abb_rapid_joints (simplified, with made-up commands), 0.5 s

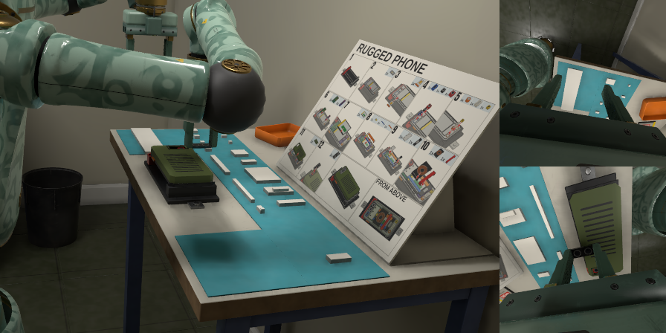R joints 99 20 -76 107 -139 129 129, 470 -45 78, 0 0 -100, -100 -2 0, 35. L joints 106 65 -70 124 151 -135 22, 436 289 142, 0 0 -100, 100 2 0, 69. Torso joints 181. Base. Camera 167 -1055 403, 35 88 -33, 94 -34 10
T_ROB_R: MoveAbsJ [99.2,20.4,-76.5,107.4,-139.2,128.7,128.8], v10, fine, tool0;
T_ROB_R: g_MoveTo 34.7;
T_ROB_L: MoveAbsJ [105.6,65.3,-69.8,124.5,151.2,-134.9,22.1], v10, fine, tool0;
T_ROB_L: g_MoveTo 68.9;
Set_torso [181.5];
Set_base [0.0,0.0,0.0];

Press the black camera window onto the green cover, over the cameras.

T_ROB_R: MoveAbsJ [97.7,9.0,-77.6,103.5,-141.7,128.4,136.0], v150, fine, tool0;
T_ROB_R: g_MoveTo 24.9;
T_ROB_L: MoveAbsJ [105.5,65.4,-69.7,124.5,151.2,-134.9,22.1], v10, fine, tool0;
